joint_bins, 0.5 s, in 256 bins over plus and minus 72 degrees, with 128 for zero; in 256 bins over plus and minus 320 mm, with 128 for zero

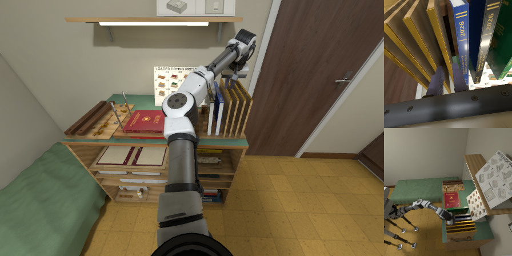R joints -11 108 76 54 -79 -94 -42, 928 -190 285, 43 0 -90, 1 100 0, 19. Torso joints 608. Base. Head 0 39. Camera 256 -1 551, 78 0 -63, 0 -100 0

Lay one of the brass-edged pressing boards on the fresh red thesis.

129 128 128 126 128 128 129 43 128 128 128 128 128 128
